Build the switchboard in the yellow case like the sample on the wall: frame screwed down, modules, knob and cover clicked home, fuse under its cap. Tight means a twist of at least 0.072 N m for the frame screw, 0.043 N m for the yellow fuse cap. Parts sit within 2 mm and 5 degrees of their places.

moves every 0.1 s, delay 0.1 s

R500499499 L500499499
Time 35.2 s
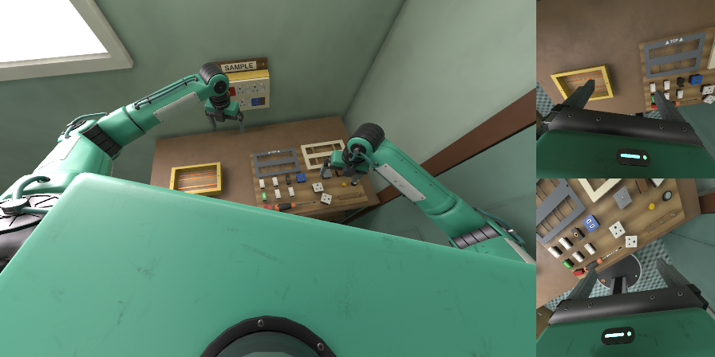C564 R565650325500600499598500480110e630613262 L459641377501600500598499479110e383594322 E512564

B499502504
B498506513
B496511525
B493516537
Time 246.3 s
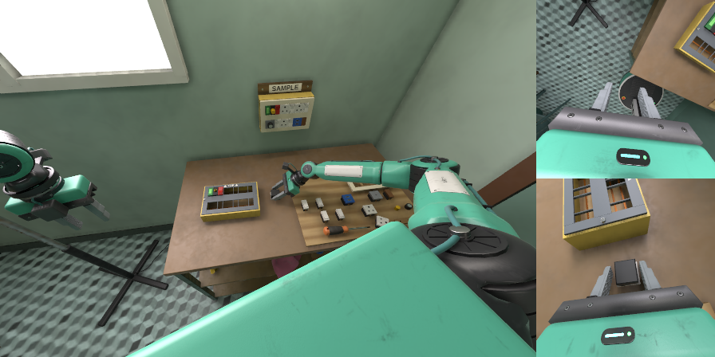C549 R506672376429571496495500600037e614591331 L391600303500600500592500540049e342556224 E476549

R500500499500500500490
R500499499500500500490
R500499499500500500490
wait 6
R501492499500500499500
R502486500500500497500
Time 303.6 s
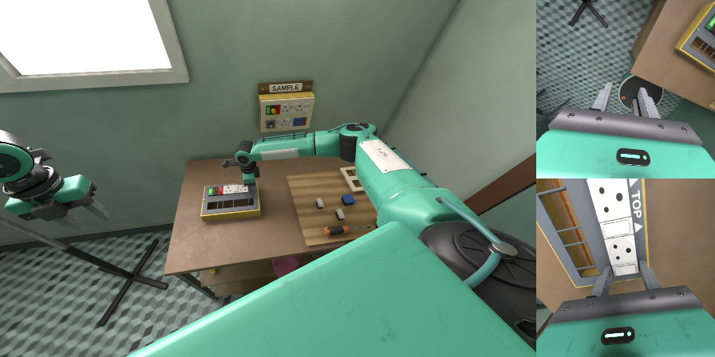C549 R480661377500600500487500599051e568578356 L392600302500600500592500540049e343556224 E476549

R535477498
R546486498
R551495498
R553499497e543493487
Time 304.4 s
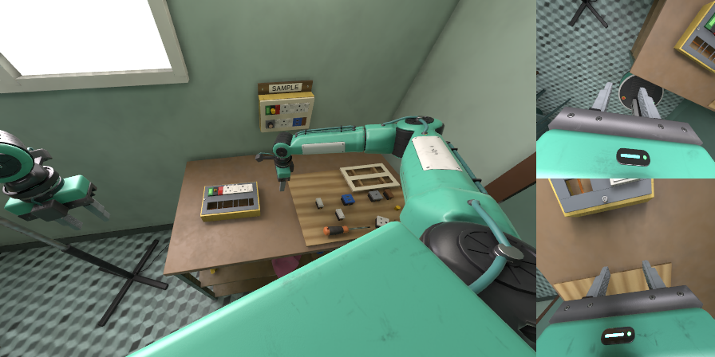C549 R516654376500600500487500599060e601570347 L391600302500600500592500540049e342556224 E476549

R552500497
R552500497
R552499497
R552499497
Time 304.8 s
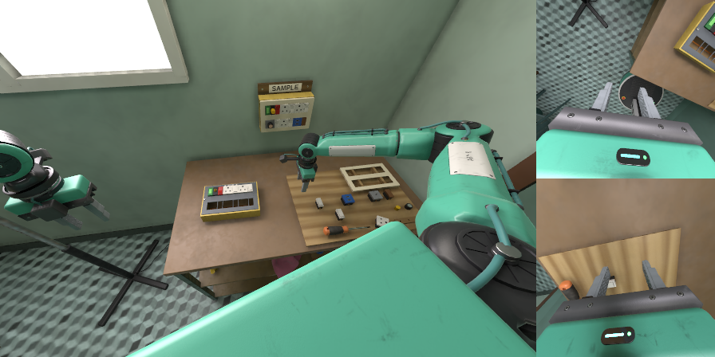C549 R543654375500600500486500599060e622566332 L391600303500600500592500540049e342556224 E476549

R552500497
R552500497
R552499497500499500500
R553499497
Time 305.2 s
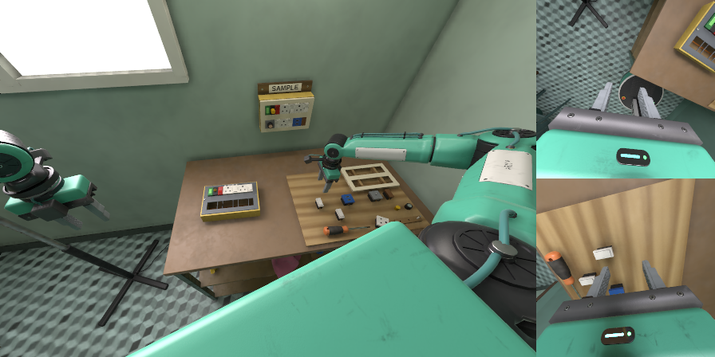C549 R566654374500600500486500599060e635563319 L391600303500600500592500540049e342556224 E476549

R552499496
R552499496
R552499497
R551499498
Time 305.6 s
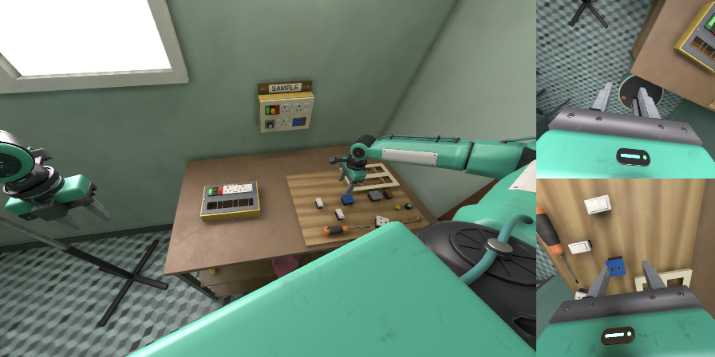C549 R586654373500600500486500599060e641559309 L391600303500600500592500540049e342556224 E476549

R551499497
R551500496
R550502497500500500500
R543513497
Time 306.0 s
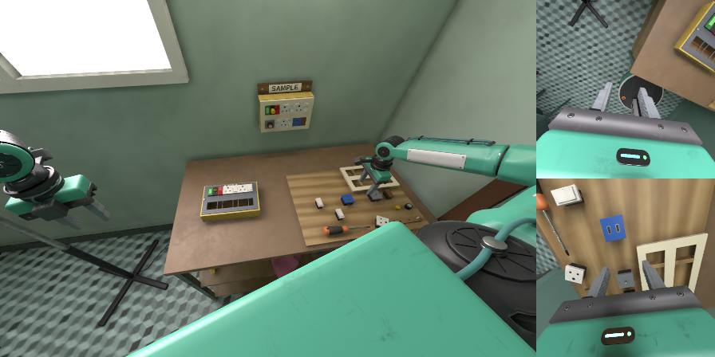C549 R612654372500600500486500599060e647555297 L391600303500600500592500540049e342556224 E476549

R534523498
R519523499
R507518499
R502510498
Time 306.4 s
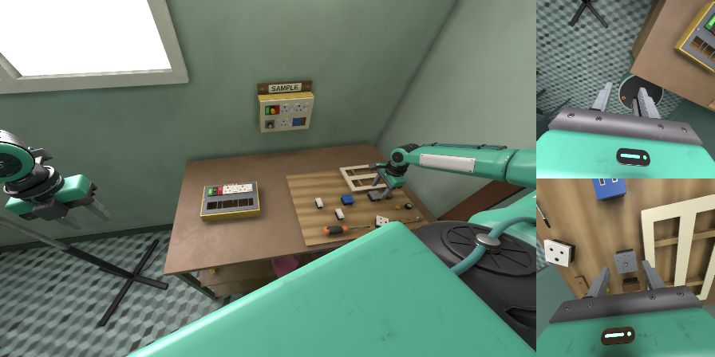C549 R624662372500600500485500599060e647555298 L391600303500600500592500540049e342556224 E476549

R500502498
hold
hold
hold
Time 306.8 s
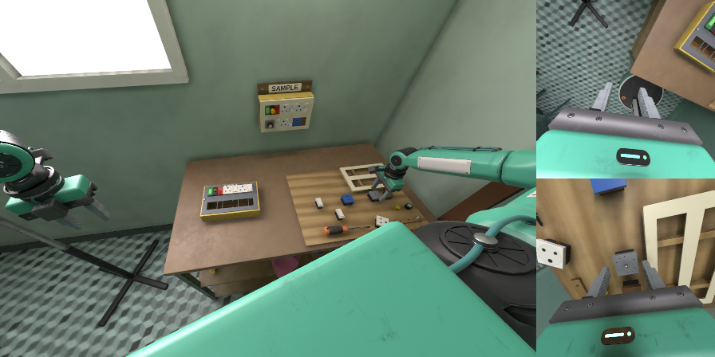C549 R625665372500600500486500599060e646556299 L391600303500600500592500540049e342556224 E476549

hold
R498498499
R497498499
hold
R499499499500499500500
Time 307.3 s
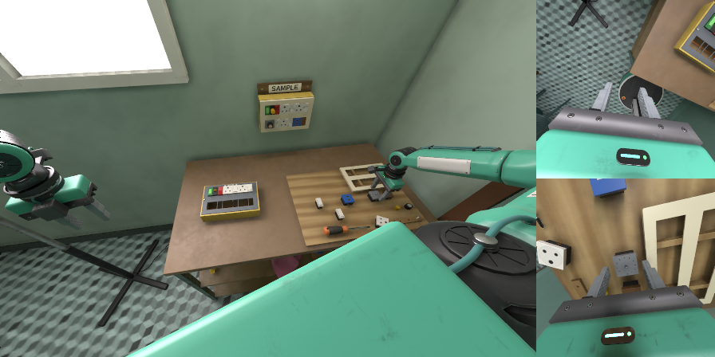C549 R624665372500600500486500599060e646556299 L391600303500600500592500540049e342556224 E476549

hold
hold
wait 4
R501503499
R501507499
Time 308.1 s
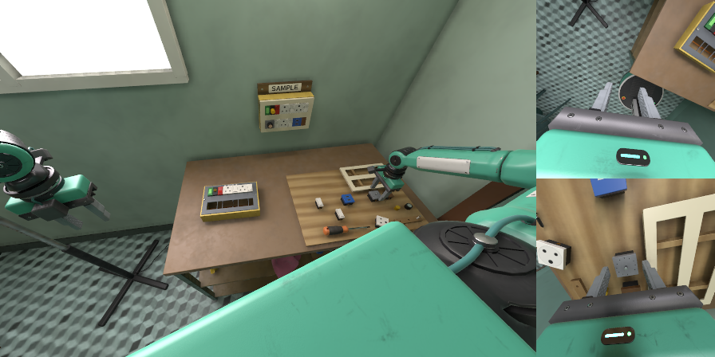C549 R624665372500600500485500599060e646556299 L391600303500600500592500540049e342556224 E476549

R500508499
R500506499
R500503499
hold
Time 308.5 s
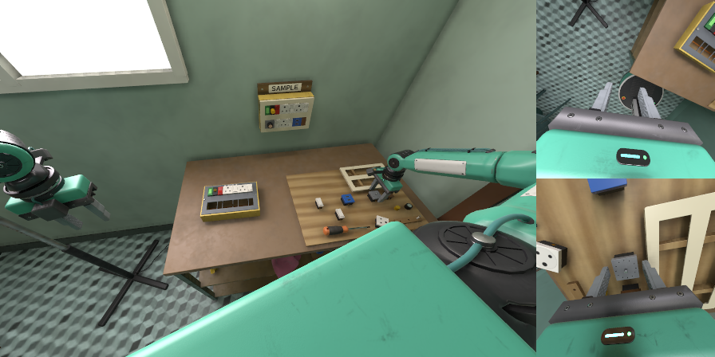C549 R625668372500600500485500599060e646557301 L391600303500600500592500540049e342556224 E476549

hold
R500498499500499500460
R500498499500499500460
R499498499500500500460
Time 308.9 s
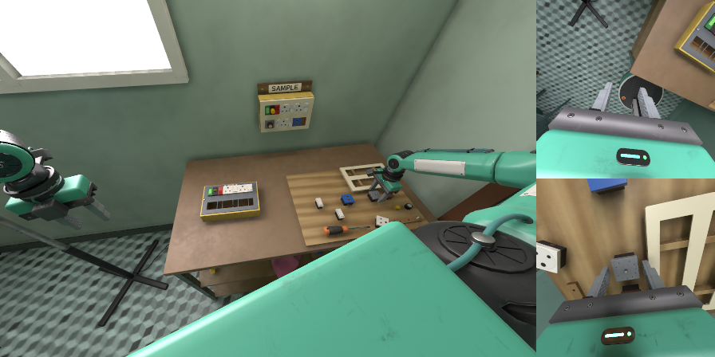C549 R625669372500600500484500599044e645557301 L391600303500600500592500540049e342556224 E476549

R499499499500500500490
R499499499500500500490
R500499499500500500490
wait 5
R499488499
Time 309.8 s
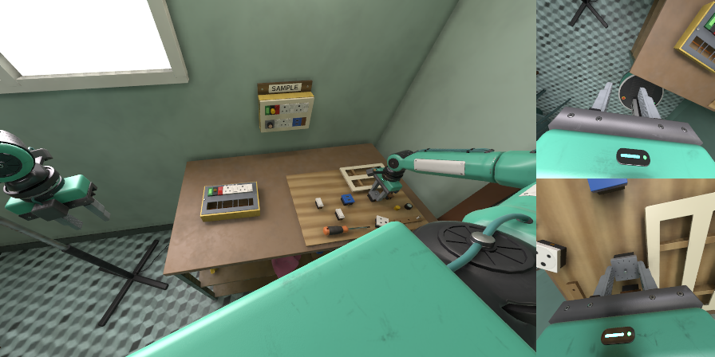C549 R625669372500600499484501599043e645557301 L391600303500600500592500540049e342556224 E476549

R498476499
R494464497
R485459496
R469468496
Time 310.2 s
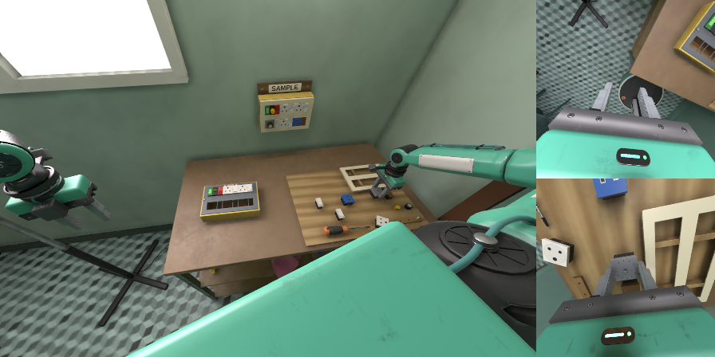C549 R622657372500600500484500599043e648553295 L391600303500600500592500540049e342556224 E476549

R454483495500501500500
R447494495
R446498495
R447499494
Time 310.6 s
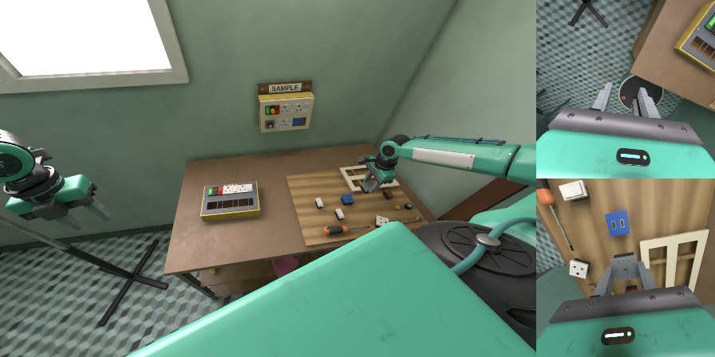C549 R605651370500600500485500599043e647555298 L391600303500600500592500540049e342556224 E476549

R446499493
R445499493
R445498494
R447499494e481513530
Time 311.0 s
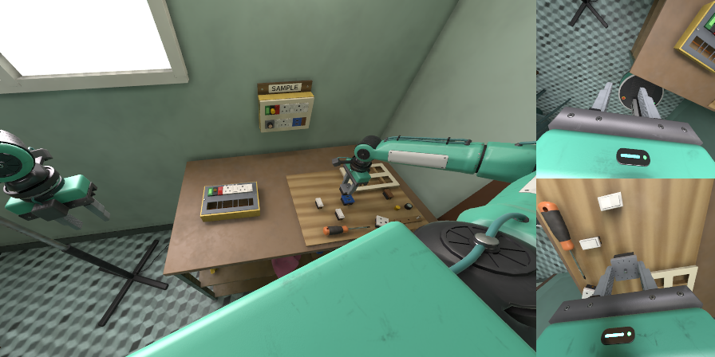C549 R578651368500600500485500599043e640561311 L391600303500600500592500540049e342556224 E476549

R447499494500501500500e478511532
R447498494
R446499493
R446499494
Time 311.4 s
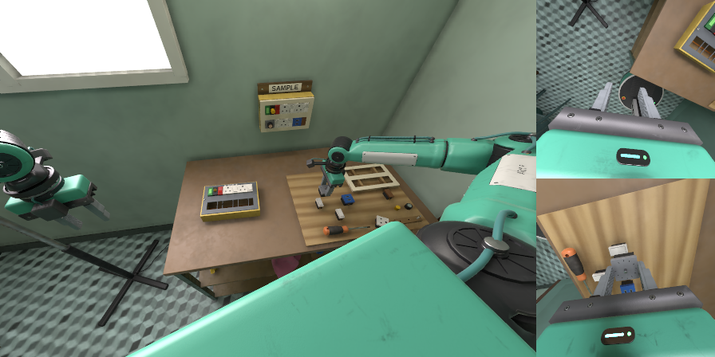C549 R557651365500600500486500599043e633565321 L391600303500600500592500540049e342556224 E476549

R446499494
R446499494
R447499494e459511531
R447499494
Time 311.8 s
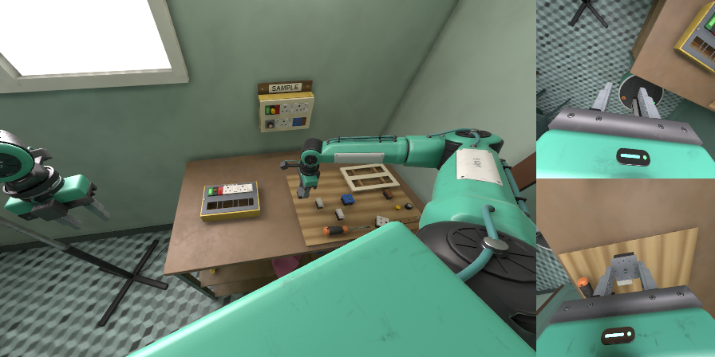C549 R530651363500600499486501599043e614572338 L391600303500600500592500540049e342556224 E476549

R447498494
R447499494
R447498494
R446499494501501501500
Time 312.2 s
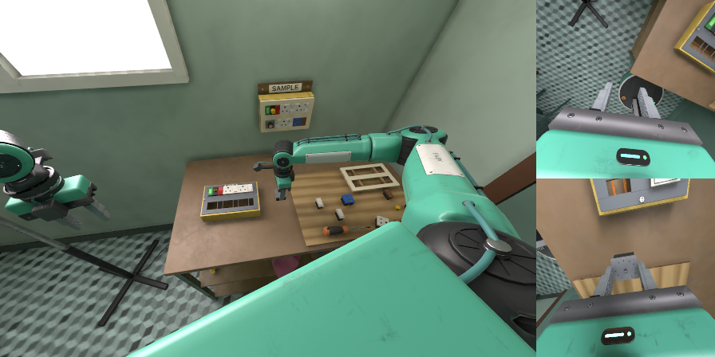C549 R510651361500600499486501599043e599577346 L391600303500600500592500540049e342556224 E476549

R447499494e449508516
R447499494e447505514
R447498494500500500500e447505511
R448499494
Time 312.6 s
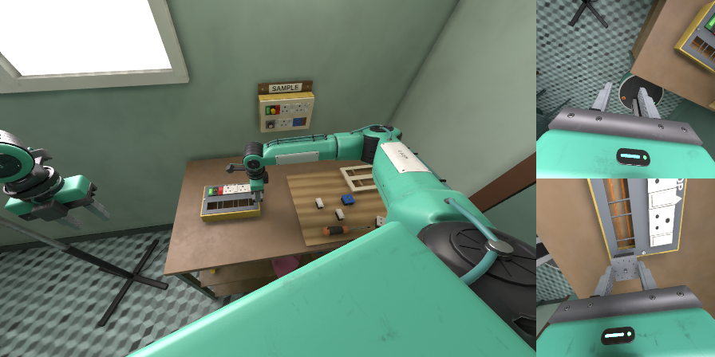C549 R485651358500600500487500599043e577580353 L391600302500600500592500540049e342556224 E476549

R448499494
R447499494
R447499494
R450499494e448502495
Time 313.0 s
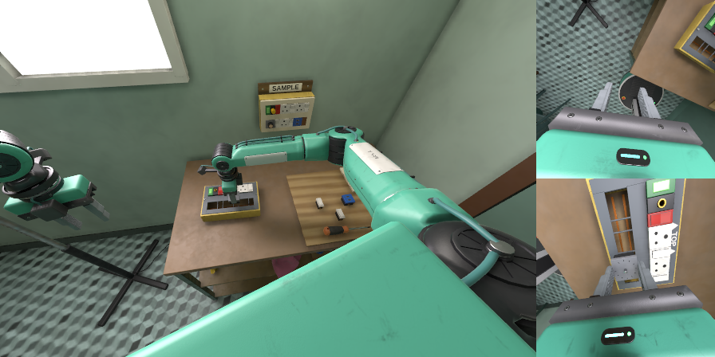C549 R462651356501600499487501599043e554583355 L392600302500600500592500540049e342556224 E476549

R455501495e453500493
R467505497
R481507498
R493505499
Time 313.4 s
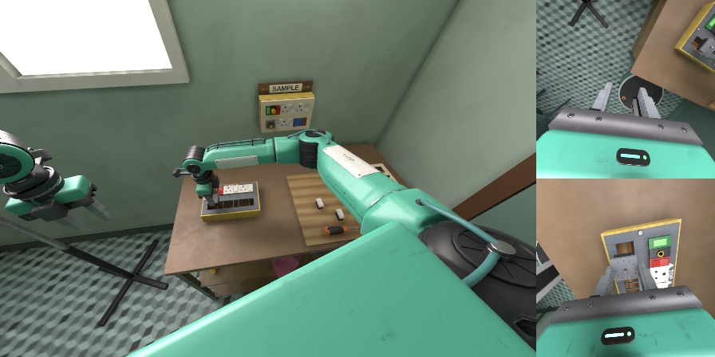C549 R441653354501600500487501599043e533585352 L392601302500600500592500540049e343556224 E476549

hold
hold
R502499499500501500500
hold
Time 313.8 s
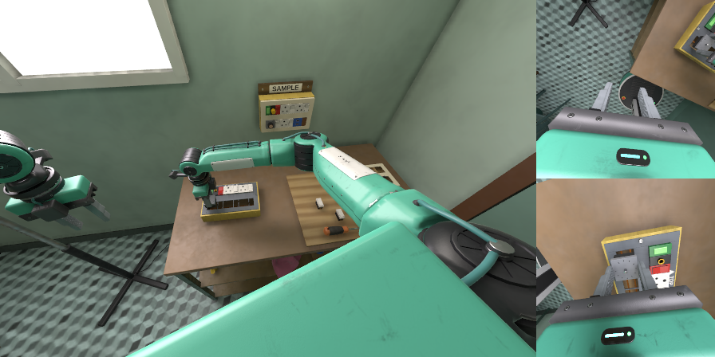C549 R439654354500600500487500599043e532585352 L392600302500600500592500540049e343556224 E476549

hold
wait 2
R502499500
R503499500
hold
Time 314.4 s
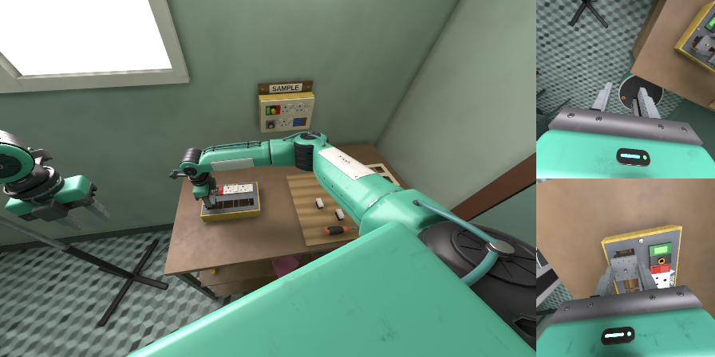C549 R440654354500600500488500599043e532585352 L392600302500600500592500540049e343556224 E476549

R502499499
hold
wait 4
R501503500
R500508501
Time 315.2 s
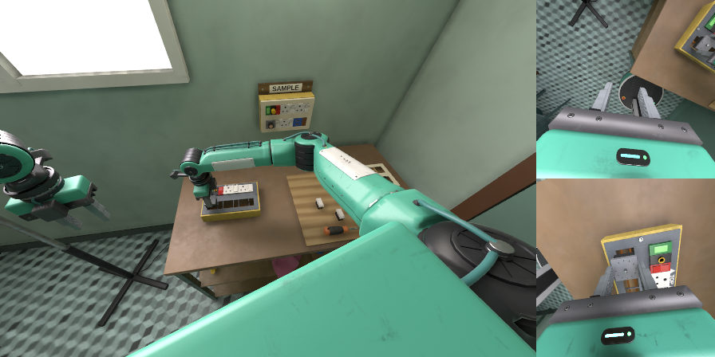C549 R440654354500600500488500599043e532585352 L392600302500600500592500540049e343556224 E476549

R500510501
R501510500
R502511500
R502512500
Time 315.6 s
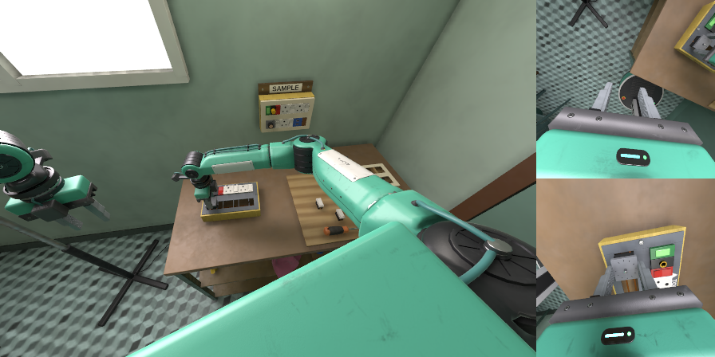C549 R440659354500600500488500599043e532588351 L392600302500600500592500540049e343556224 E476549

R502513500
R501512500
R501510500
R502512500
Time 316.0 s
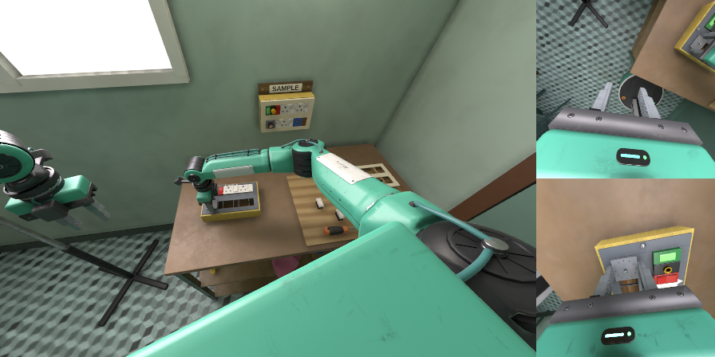C549 R440664355500600500488500599043e531590350 L392600303500600500592500540049e342556224 E476549

R502513500
hold
hold
hold
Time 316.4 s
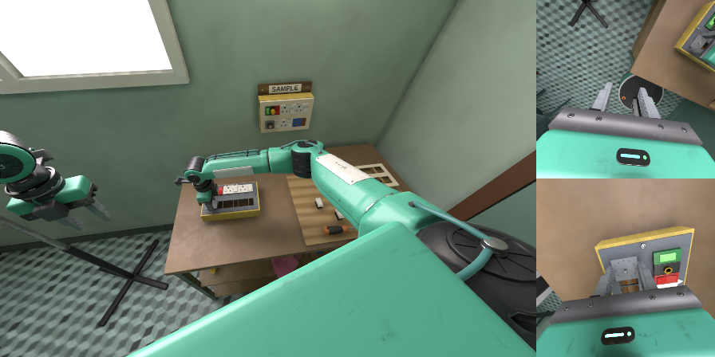C549 R439664355500600500488500599043e530591350 L391601303500600500592500540049e342557225 E476549

R502507500
R502502500500500500510
R502501500500500500508
hold
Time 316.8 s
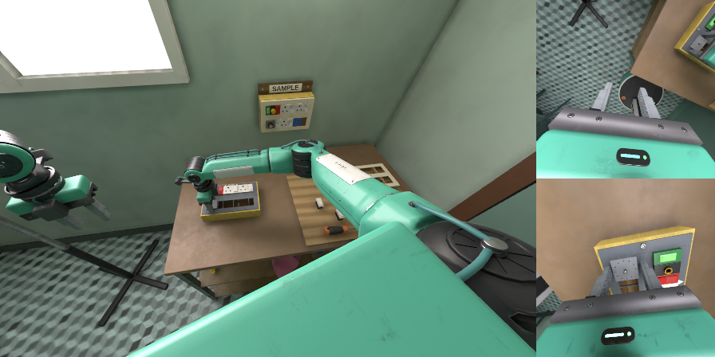C549 R440664355500600500488501599053e531591350 L391601303500600500592500540049e343556224 E476549

hold
R502498499
R503490499
R507480500500499500509e505488506
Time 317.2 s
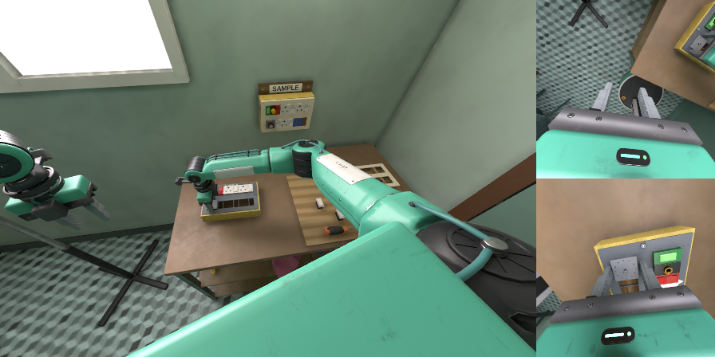C549 R440664354500600500488500599051e531590350 L392600302500600500592500540049e343556224 E476549

R519476501
R533477501
R545485502
R551495502
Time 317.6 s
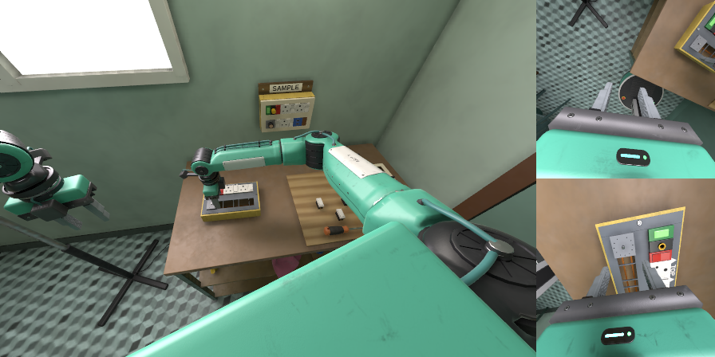C549 R453653355500600500487500599060e546585354 L392600302500600500592500540049e343556224 E476549

R552500502e547496503
R551500502e547494501
R552500503e547495498
R552500502
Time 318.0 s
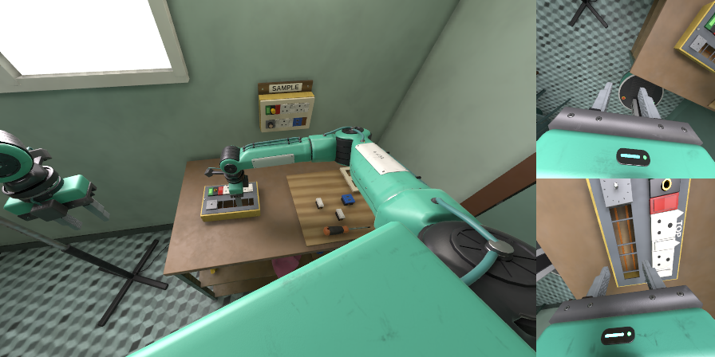C549 R473653356500600500487500599060e562583355 L391600302500600500592500540049e342556224 E476549

R552500502500499500500
R552500503
R551499503
R551499502
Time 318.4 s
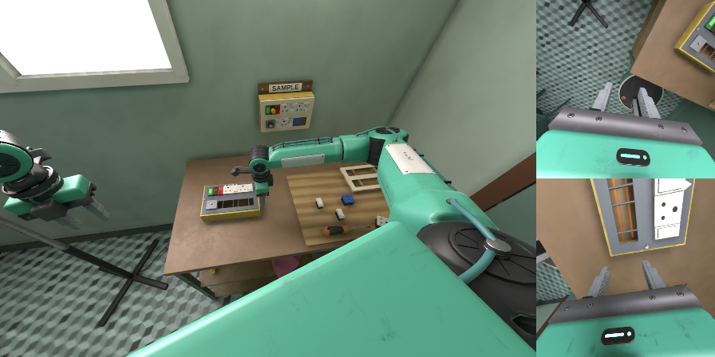C549 R498653358500600500486500599060e590580350 L391600302500600500592500540049e342556224 E476549

R551500502e544489483
R552500502e542487481
R551499502e540488479
R551500502e538488477
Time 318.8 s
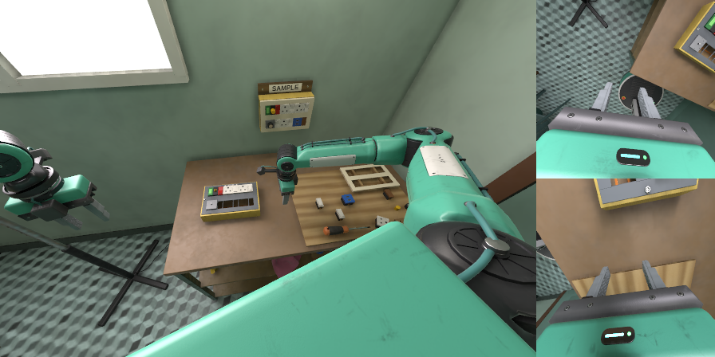C549 R521653359500600500486500599060e609575341 L391600302500600500592500540049e342556224 E476549

R551500502
R551500502500499500500
R551500502
R549503502
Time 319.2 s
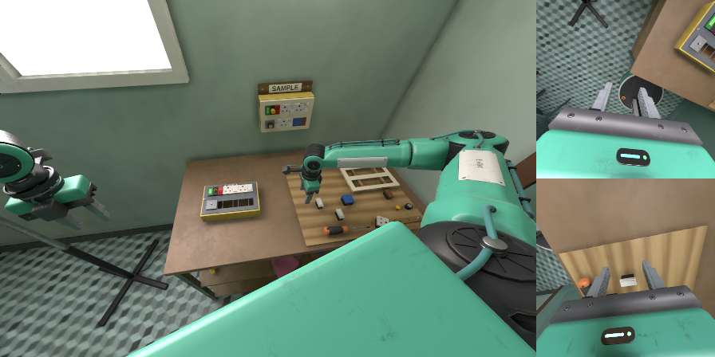C549 R541654361500600500485500599060e622570331 L391600303500600500592500540049e342556224 E476549

R541514502
R532524502
R518524501
R507518500
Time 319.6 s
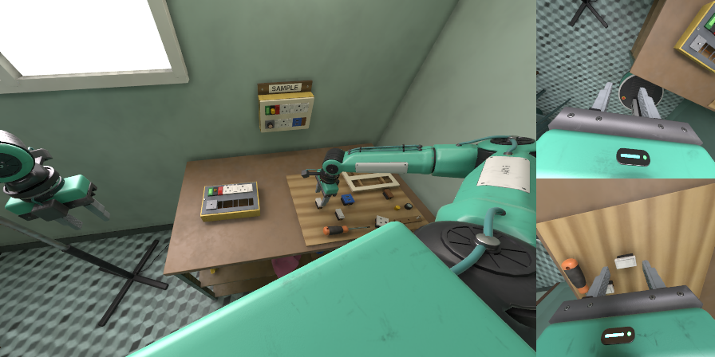C549 R558662362500600500485500599060e632568321 L391600303500600500592500540049e342556224 E476549

R501510498
hold
hold
hold
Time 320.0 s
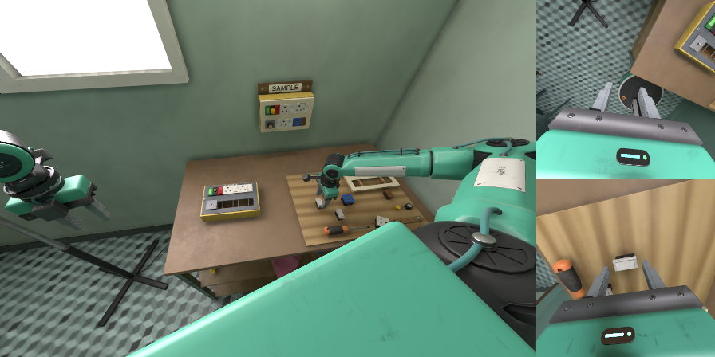C549 R558665362500600500485500599060e632569322 L391600303500600500592500540049e342556224 E476549

hold
hold
R499499499
R498499499
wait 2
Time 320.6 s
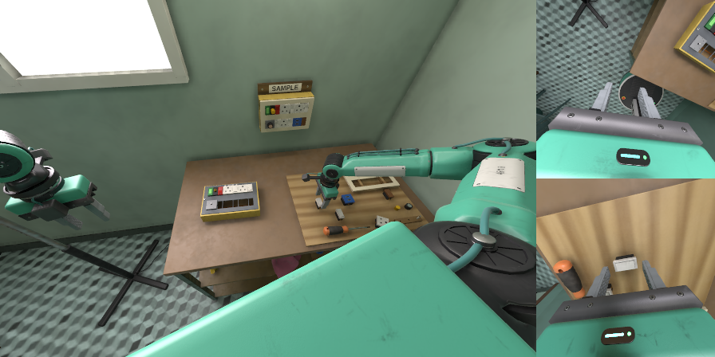C549 R558665362500600500485500599060e632569322 L391600303500600500592500540049e342556224 E476549

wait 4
R500503499
R500507499500499500500
R500508499
R500506499
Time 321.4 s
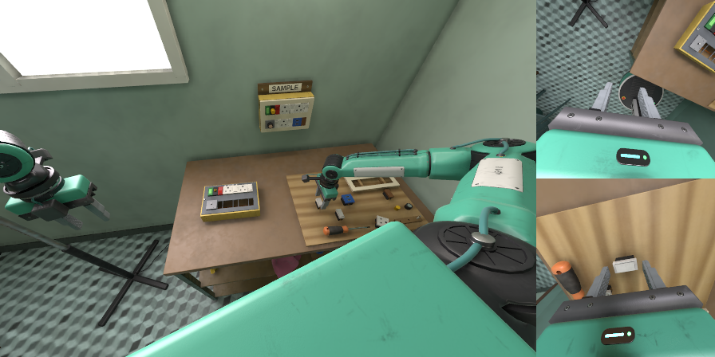C549 R558667362500600500485500599060e631570322 L391600303500600500592500540049e342556224 E476549

R500503499
hold
hold
R500499499500500500460
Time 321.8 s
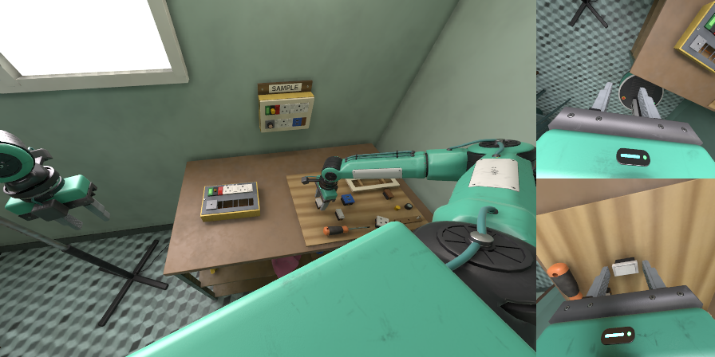C549 R558669362500600500484500599060e631570323 L391600303500600500592500540049e342556224 E476549

R500499500500500500460
R500499500500500500460
R500499499500500500490
R500499499500500500490
R500499499500500500490
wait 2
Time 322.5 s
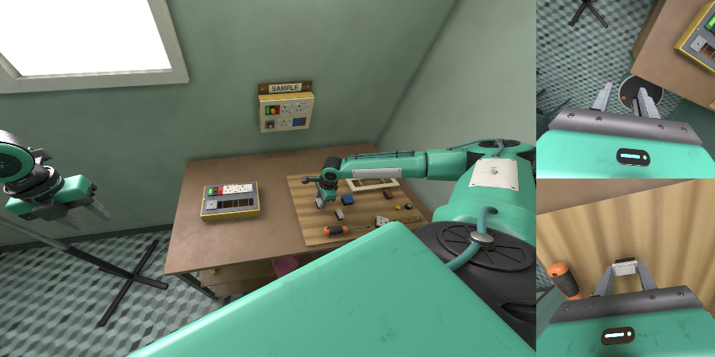C549 R558669362500600500484500599043e630571323 L391600303500600500592500540049e342556224 E476549

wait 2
R500489499
R499477499
R495466498
R486460498
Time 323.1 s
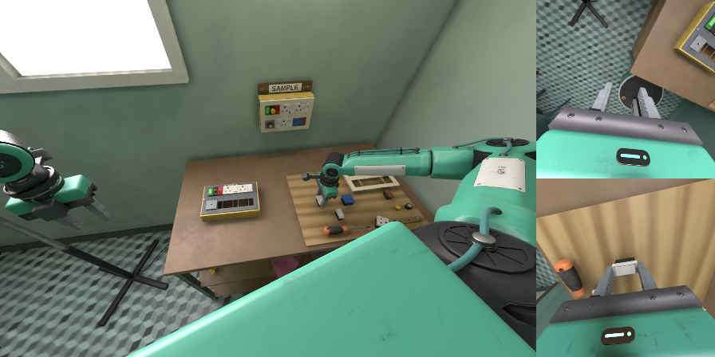C549 R557660362500600500484500599043e632568321 L391600303500600500592500540049e342556224 E476549

R470469497500501500500e488497515
R456483497
R449493497
R447497497
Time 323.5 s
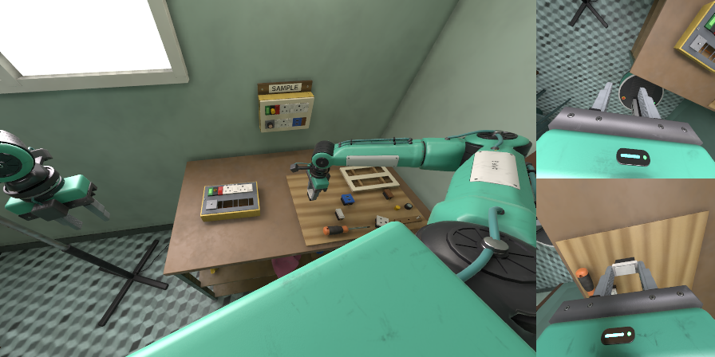C549 R539651361500600500485500599043e623569331 L391600303500600500592500540049e342556224 E476549

R448499496500501500500
R448499496
R448499496e454510528
R448499496
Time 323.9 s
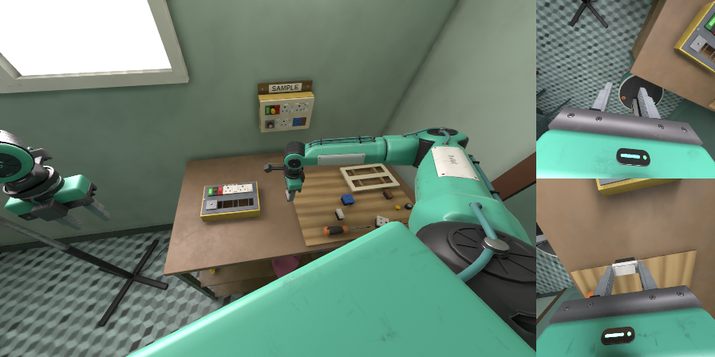C549 R516651359500600499486501599043e605575343 L391600303500600500592500540049e342556224 E476549

R448499496
R448499496
R448498496501501500500
R448498496e449506514
